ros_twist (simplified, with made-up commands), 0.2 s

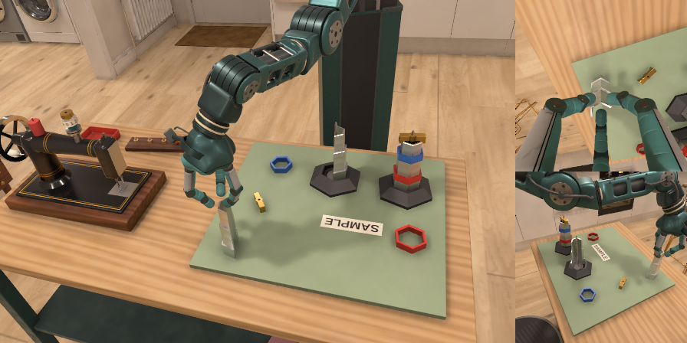R 552 -405 153, 0 0 -100, -41 91 0, 21, tips 0 -19 153, 17 10 153, -16 9 152. Base. Camera 1161 -284 713, -77 -5 -64, 3 99 -11

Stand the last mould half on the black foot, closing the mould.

twist: {linear: {x: -0.001, y: 0.000, z: -0.057}, angular: {x: 0.00, y: 0.00, z: 0.00}}
gripper: {position: 0.021}
thumb: {thumb_x: 0.000, thumb_y: 0.000, thumb_z: 0.000}
index: {index_x: 0.000, index_y: 0.000, index_z: 0.000}
middle: {middle_x: 0.000, middle_y: 0.000, middle_z: 0.000}
cmd_vel: {linear: {x: 0.000, y: 0.000}, angular: {z: 0.00}}
